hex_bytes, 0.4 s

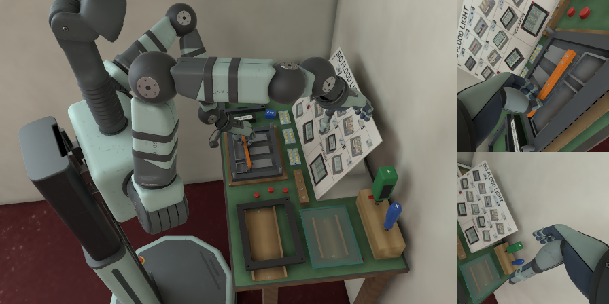R 197 646 605, 0 100 0, 89 0 46, 81, tips 13 -10 103, 18 89 104, 3 90 105, -11 90 102. L -26 1049 906, 4 99 15, -100 5 -6, 5, tips 13 -31 105, 20 -50 105, 4 -49 105, -8 -37 46. Base. Camera 1869, -6 77 64, 100 8 0

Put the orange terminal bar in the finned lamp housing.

80080080080080080000080080080080080080080080080080080080080780482D800800800FFF800800800800800800800800800800800800800800800
